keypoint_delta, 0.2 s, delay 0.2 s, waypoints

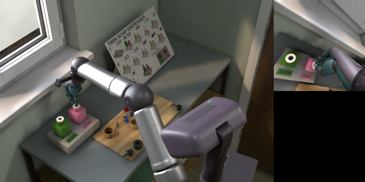R -282 1197 1265, 14 97 -17, -62 22 75, 5, tips 15 36 124, 24 54 126, 6 58 125, -10 43 57, -22 42 52. Base. Camera 1354, -1 67 74, 100 1 0

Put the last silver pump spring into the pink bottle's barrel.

R491505510509494491516494482t501509497i499496499m500496498r500500500l500500499 B501500500
